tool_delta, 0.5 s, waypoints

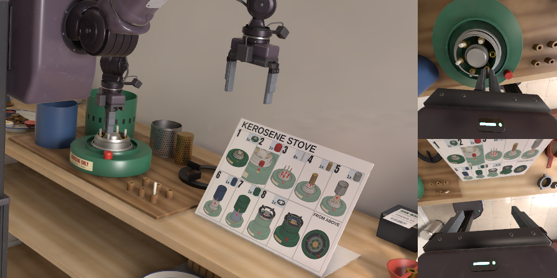R 131 304 1404, 0 100 0, 73 0 -69, 110. L -245 562 1819, 0 100 0, 52 0 -85, 7. Base. Camera 703, 4 29 96, 99 -12 0

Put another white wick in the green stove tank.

R500500500 L500500514500500499513 B500500500
